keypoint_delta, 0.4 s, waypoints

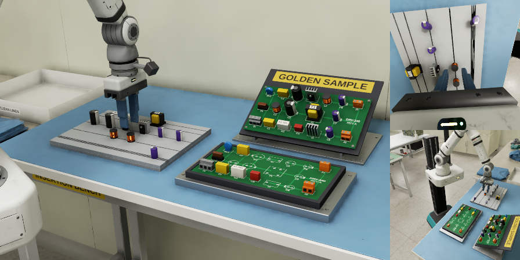R -187 479 1222, -1 100 -1, -51 -1 -86, 31. Base. Camera 553, -2 39 92, 100 5 0

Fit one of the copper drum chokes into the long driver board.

R499539500500501501500501501 B500500500
